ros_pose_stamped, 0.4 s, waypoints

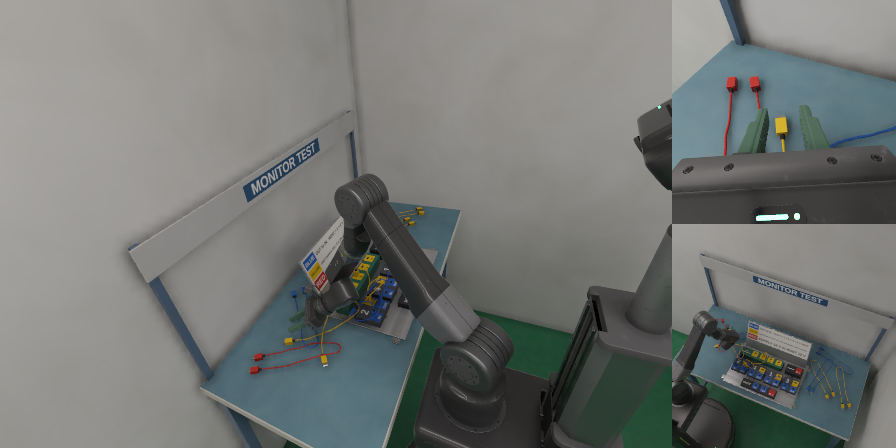R 628 -39 84, 75 41 -51, 48 -87 1, 35. Base. Camera 67 501 920, 44 -73 -52, -89 -45 -13
pose: {position: {x: 0.6279, y: -0.0390, z: 0.0840}, orientation: {x: -0.841, y: -0.219, z: -0.479, w: 0.121}}
gripper: {position: 0.0346}
base: {forward: 0.0000, left: 0.0000, turn_left: 0.000}

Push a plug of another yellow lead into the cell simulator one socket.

pose: {position: {x: 0.6431, y: -0.0220, z: 0.0159}, orientation: {x: -0.833, y: -0.238, z: -0.481, w: 0.136}}
base: {forward: 0.0001, left: -0.0001, turn_left: 0.000}
